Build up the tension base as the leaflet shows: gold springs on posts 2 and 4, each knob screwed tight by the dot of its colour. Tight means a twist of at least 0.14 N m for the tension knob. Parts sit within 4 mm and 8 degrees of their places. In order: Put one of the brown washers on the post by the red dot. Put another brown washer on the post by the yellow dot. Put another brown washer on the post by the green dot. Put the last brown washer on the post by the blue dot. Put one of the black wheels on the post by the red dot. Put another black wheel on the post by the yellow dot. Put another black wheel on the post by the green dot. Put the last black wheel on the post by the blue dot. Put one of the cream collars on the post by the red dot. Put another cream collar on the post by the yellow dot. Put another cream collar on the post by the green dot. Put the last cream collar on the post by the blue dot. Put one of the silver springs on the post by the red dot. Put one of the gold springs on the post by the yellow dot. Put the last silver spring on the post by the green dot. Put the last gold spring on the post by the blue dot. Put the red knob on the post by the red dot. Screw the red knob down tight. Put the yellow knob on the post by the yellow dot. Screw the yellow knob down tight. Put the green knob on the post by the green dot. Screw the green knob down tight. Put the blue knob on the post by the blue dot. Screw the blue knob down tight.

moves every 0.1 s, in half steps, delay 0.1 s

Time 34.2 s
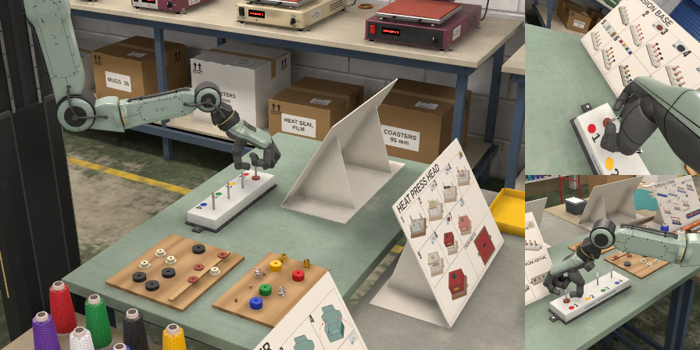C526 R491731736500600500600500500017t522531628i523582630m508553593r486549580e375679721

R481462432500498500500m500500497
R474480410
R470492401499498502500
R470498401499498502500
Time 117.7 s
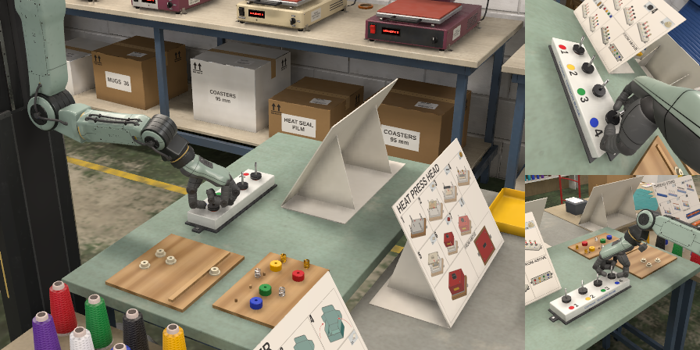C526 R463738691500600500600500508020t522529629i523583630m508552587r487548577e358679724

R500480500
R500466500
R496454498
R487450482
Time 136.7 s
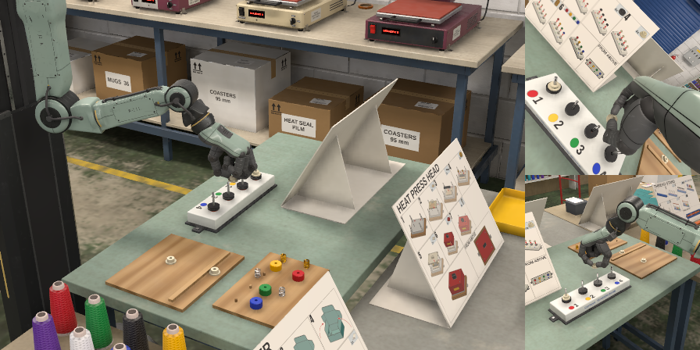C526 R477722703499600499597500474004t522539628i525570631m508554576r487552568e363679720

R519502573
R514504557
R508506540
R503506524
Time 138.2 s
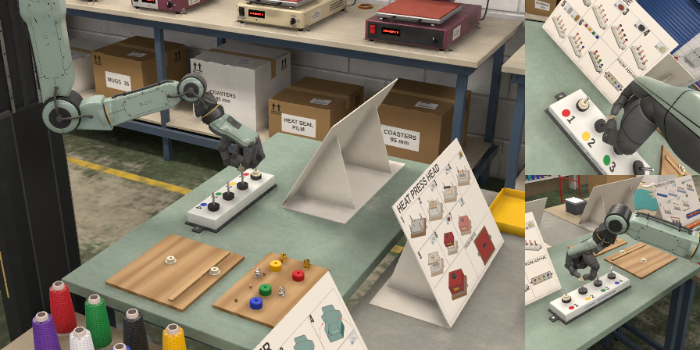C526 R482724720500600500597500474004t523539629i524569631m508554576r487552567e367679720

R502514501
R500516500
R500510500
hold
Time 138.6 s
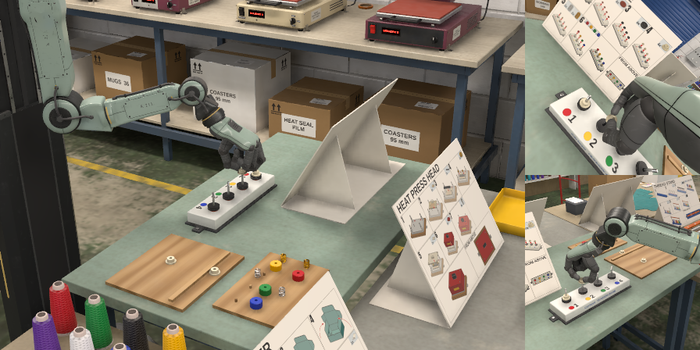C526 R482727720499600500597501474004t523539629i524569631m508554576r487552567e367679720

hold
R498510499t500505498i501495497
R498522499t500504498i501496497
R500530500t500503499i501496498m500500501r500500501
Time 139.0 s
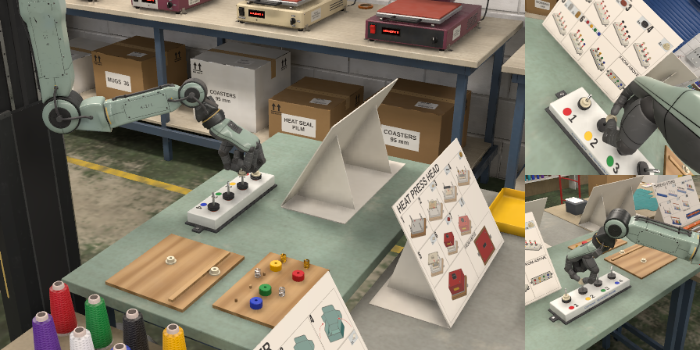C526 R482728720500600500597500474004t523539629i524569631m508554576r487552567e366679720

R500534500t499502499i500497498m500499503r500499502
R500524500i500497499m500499504r500499504
R500514500i500498499m500499504r500499504
Rt500502499m500500504r500499504
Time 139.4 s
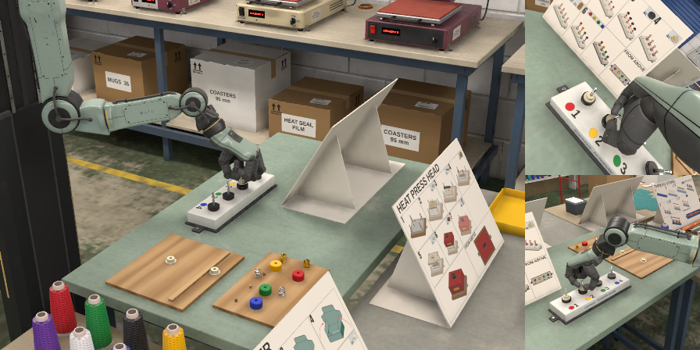C526 R482734720499600500597501474004t522538629i524569630m508553578r487551569e366679720

Rt500501500m500500503
Rm500500503r500499502
Rr500499502
Ri500499500
Rt500501500m500500499r500500499
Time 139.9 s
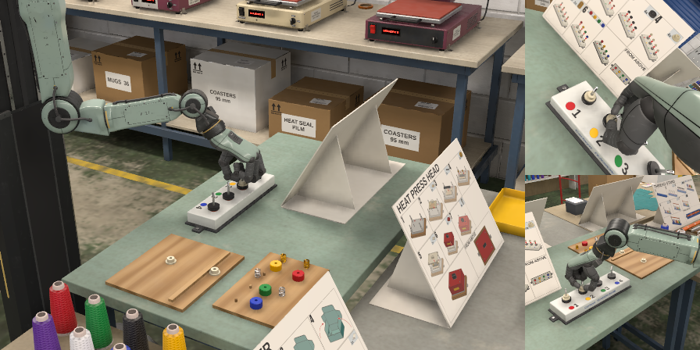C526 R482735720500600500597500474004t522538629i524570631m508553583r487549574e366679720

Rt500499500i500501500
Rr500501499
Rt500499500i500501500
Rt500498500i500501500
Rt500496500i499503500
Rt500493500i499508500m500500502r500499502
Rt500496500i499508500m500499504r500499504
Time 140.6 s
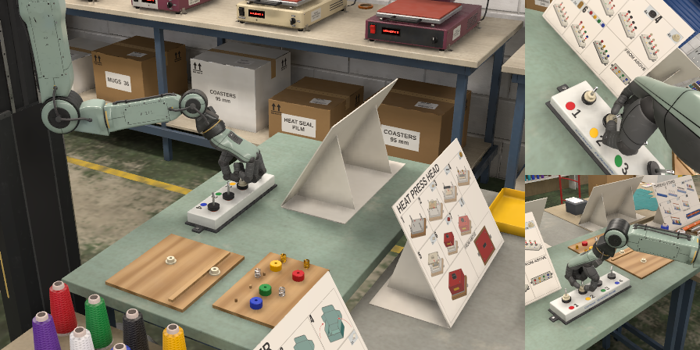C526 R482735720500600500597500474008t522535629i524572631m508553582r487550573e366679720

Rt500499500m500500505r500499505
Rt500502500m500500504
R500498500m500500503r500500502
R500496500m500500502
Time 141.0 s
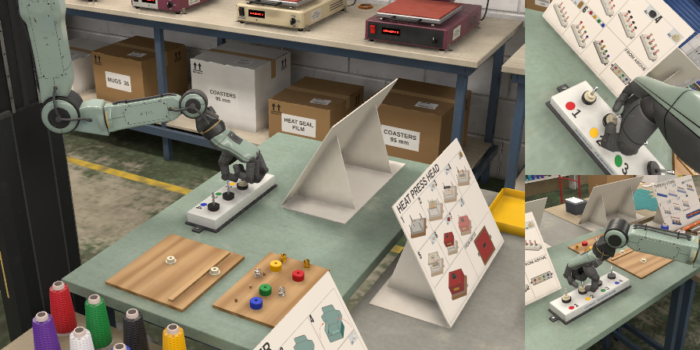C526 R482735720500600500597500474015t522532629i523580631m508552588r487549578e366679720

R500490500r500500501
R500480500
R500464500
R496452495
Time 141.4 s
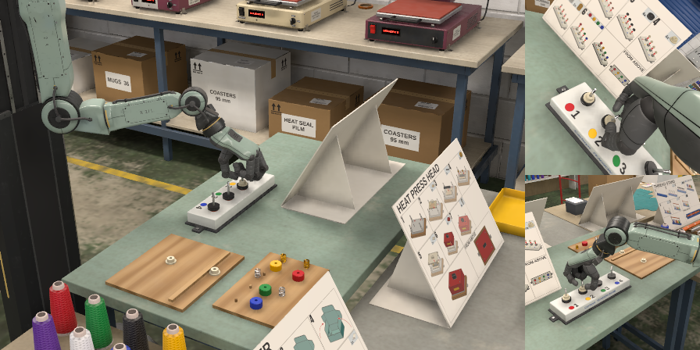C526 R482732720500600500597500474014t522533629i523580631m508552589r487549580e366679720

R484456469
R470466441
R460480421
R456490412
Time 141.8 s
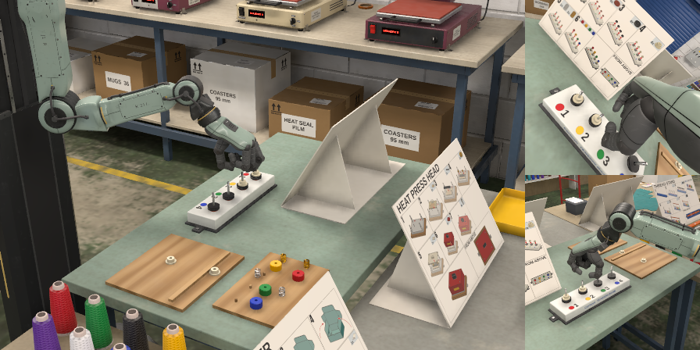C526 R479723714500600500597500474014t522533629i523580631m508552589r487549580e363679720

R452500410
R454504411
R455506409
R455508409
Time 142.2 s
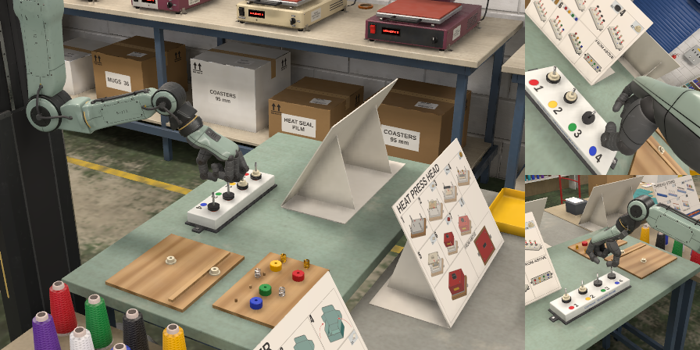C526 R468722694500600501597500474014t522533629i523580631m508552589r487549580e357679723

R454512411
R454514411
R454516411
R454516411
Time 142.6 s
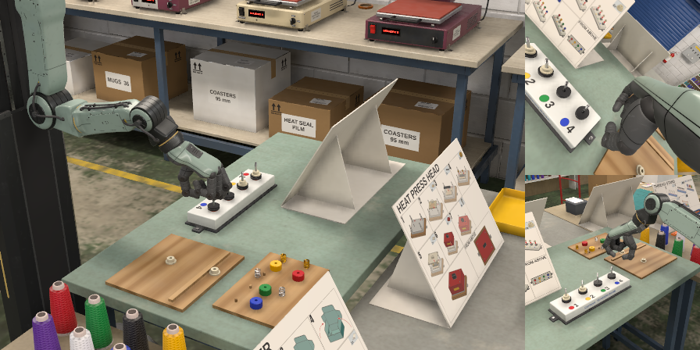C526 R458725674500600501597500474014t522533629i523580631m508552589r487549580e358679726

R456520412
R457522413
R457526417
R461528423
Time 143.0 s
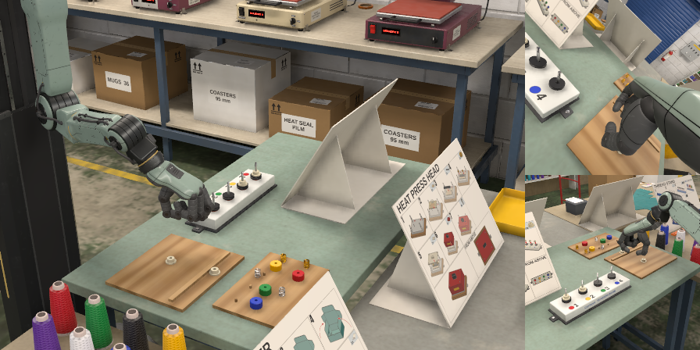C526 R448729655500600501597500474014t522533629i523580631m508552589r487549580e363679723

R468530436
R476530451
R484530469
R492526485
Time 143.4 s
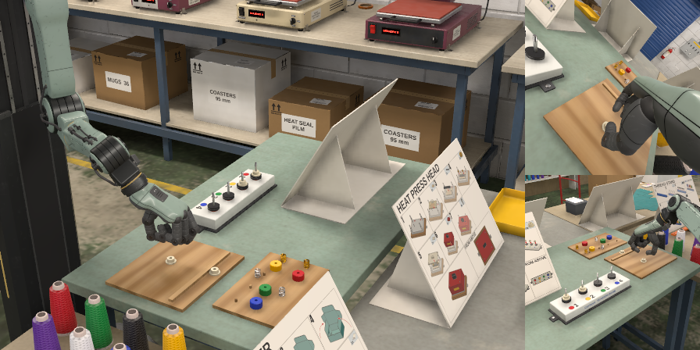C526 R440736640500600501597500474014t522533629i523580631m508552589r487549580e367679717

R497518494
hold
R500502500
hold
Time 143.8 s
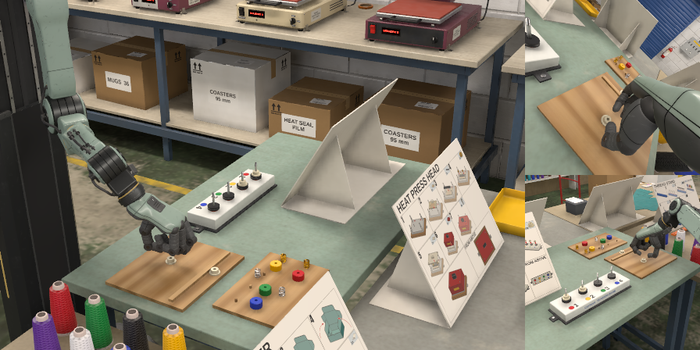C526 R439740638500600501597500474014t522533629i523580631m508552589r487549580e368679716

hold
hold
R503508504
R506518505
R505522503
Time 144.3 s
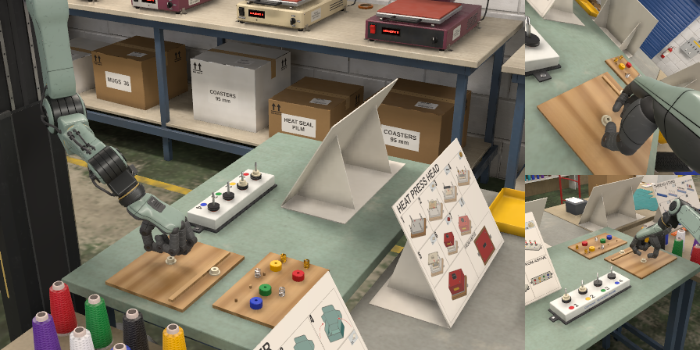C526 R440740638500600500597500474014t522533629i523580631m508552589r487549580e368679716

R502520501
R500514500
R500508500
hold
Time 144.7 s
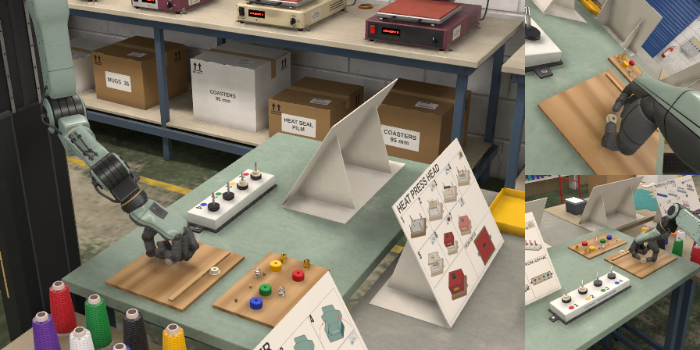C526 R440745639500600501597501474014t522533629i523580631m508552589r487549580e368679716

hold
R500500500t500501500i500498500
Rt500505500i501495500
Ri501495500
Ri501495500
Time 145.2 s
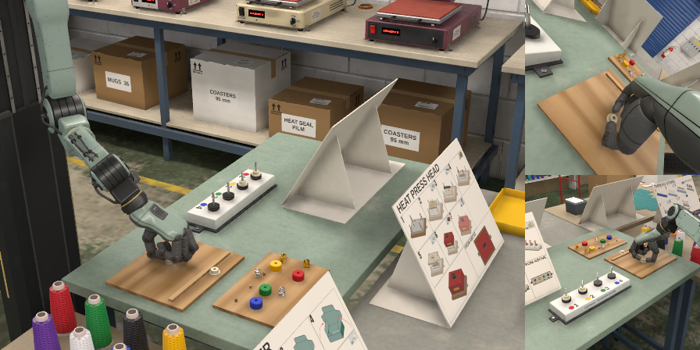C526 R440745639500600500597500474009t522536629i524577631m508552589r487549580e368679716

Ri500495500
Rt500501500i500495500
Rt500502500i500495500
Rt500499499i500499499
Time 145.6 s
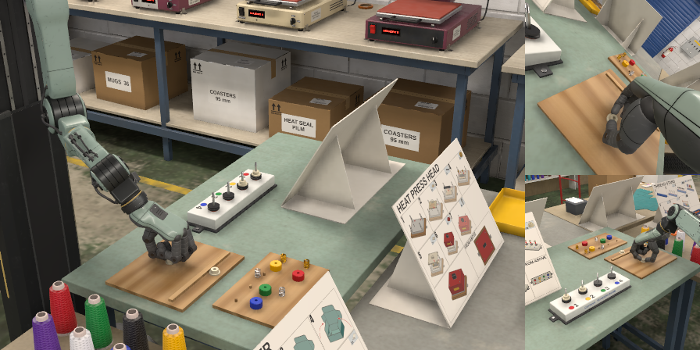C526 R440745639500600500597500474004t522538629i524571631m508552589r487549580e368679716

Rt501501498i501498498m500500499r500500499
Rt501504498i501496497m500500496r500500496
hold
Rt500505499i501495498m500500496r500500496
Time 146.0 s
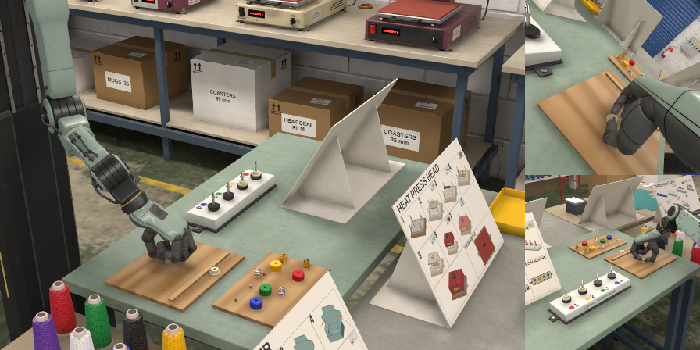C526 R440745639500600500597500474004t523538628i524570630m508552587r487549577e368679716

Ri501494498m500500496r500500497
Rt500505498m500500496r500500497
R500496500i501493497m500500496r500500497
R500490500m500500496r500501497
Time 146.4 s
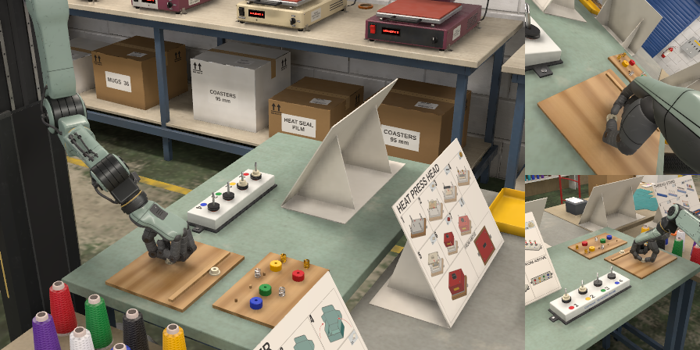C526 R440745639500600500597500474003t523539628i525570631m508552582r487549573e368679716

R501480503m500500496r500501497
R503466508m500500497r500501497
R507454517
R519448537m500501498r499501498
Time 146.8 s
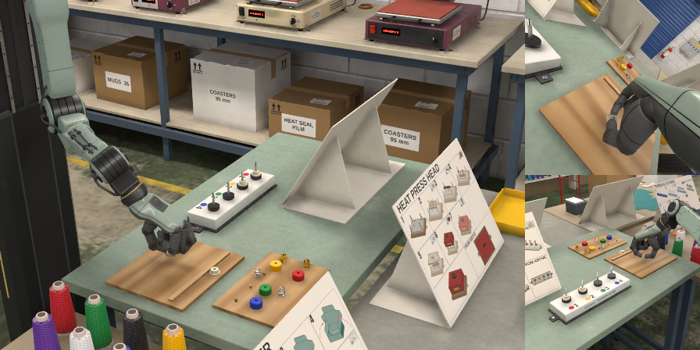C526 R441739640500600500597500474003t523539628i524570631m508552577r487550569e368679717

R530448559
R536456575
R540464584
R543470587
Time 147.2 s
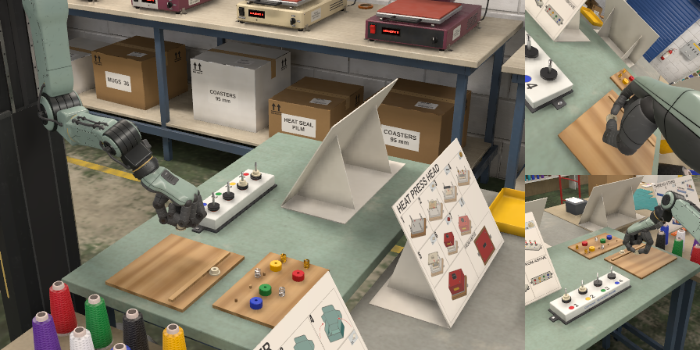C526 R447729654499600500597501474004t523539628i524570631m508553576r486551568e364679722

R543476587
R543480590
R545482591
R543488592
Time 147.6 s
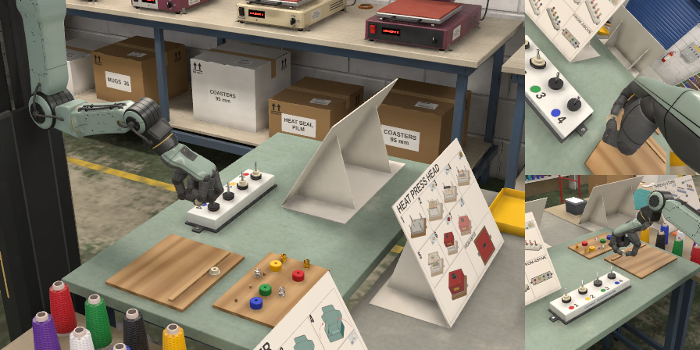C526 R457723674499600499597501474004t523539628i524570631m508553576r486551568e358679726

R543492590
R543494587
R541496582
R536502570
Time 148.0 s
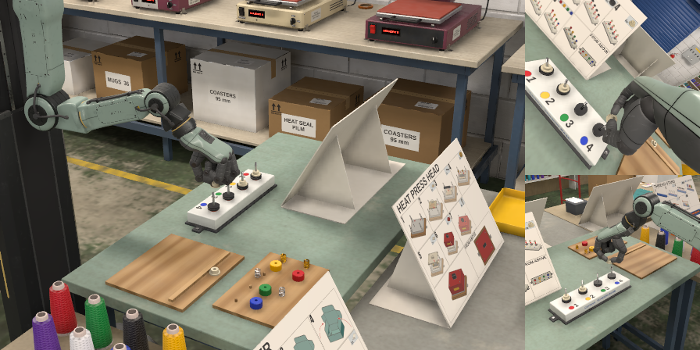C526 R466721693499600499597501474004t523539628i524570631m508553576r486551568e356679724

R527506557
R519510541
R513512527
R505510512
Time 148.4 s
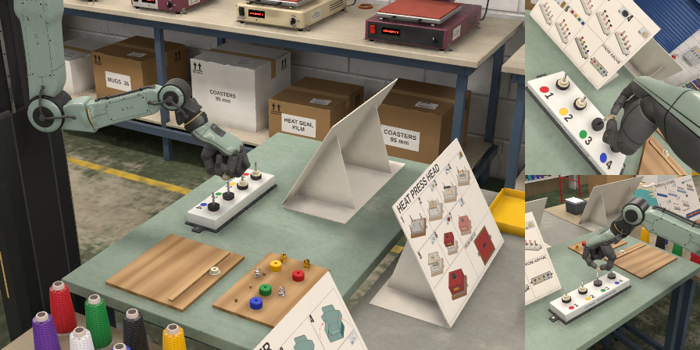C526 R472723705499600500597501474004t523539628i524570631m508553576r486551568e358679721

R501504503
R500502500
hold
hold
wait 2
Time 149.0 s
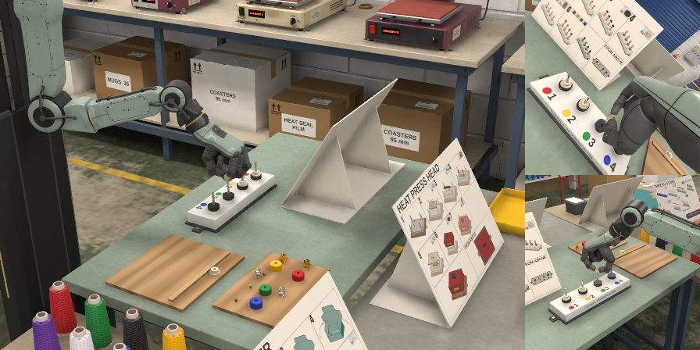C526 R473724706500600500597500474004t523539628i524570631m508553576r486551568e358679721

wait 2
R501506498
R501512498
R501516498
R500516500
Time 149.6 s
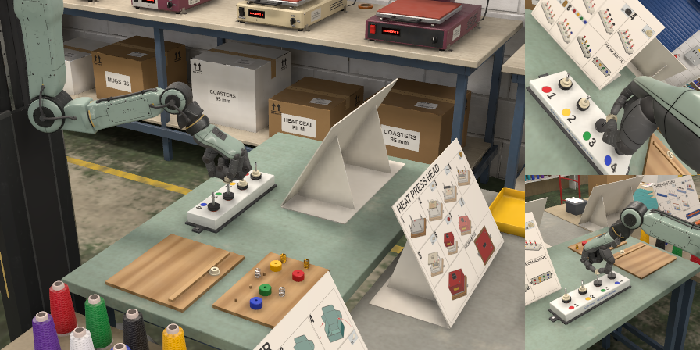C526 R473726705500600500597501474004t523539628i524570631m508553576r486551568e358679721

R500510500
hold
hold
R500510500t500504499m500501500r500501500
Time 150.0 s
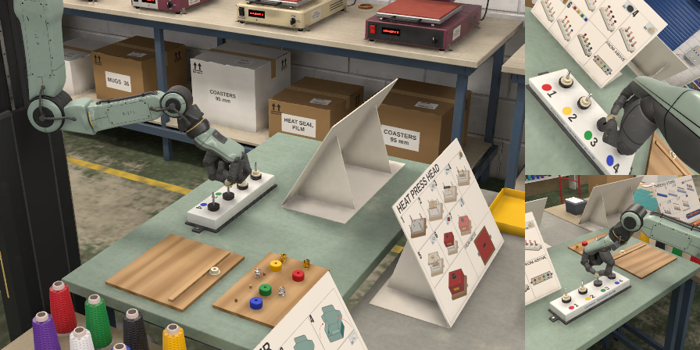C526 R473728705500600500597500474004t523539628i524570631m508553576r486551568e358679721

R500520500t500503500i501495497
R500528500t500502500m500500501r500500501
R500530500t500502500i500496498m500499503r501499502
R500524500t500502499i500497498m500499504r501499503
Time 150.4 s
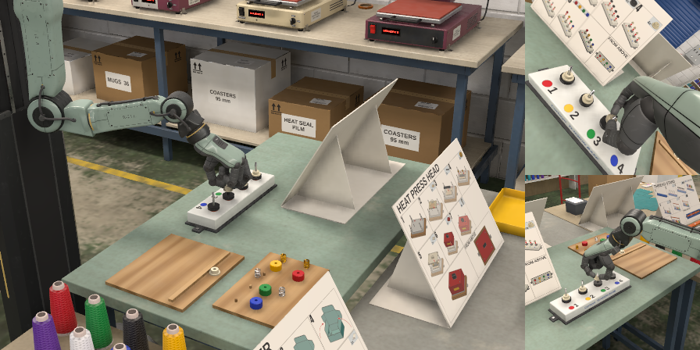C526 R473732705499600500597501474005t522538629i525570631m508554576r486551568e358679721

R500514500m500499504r500499503
R500506500t500502499i501498499m500500504r500499503
Rm500500503r500499503
Rt500501500i500498499m500500503r500499503
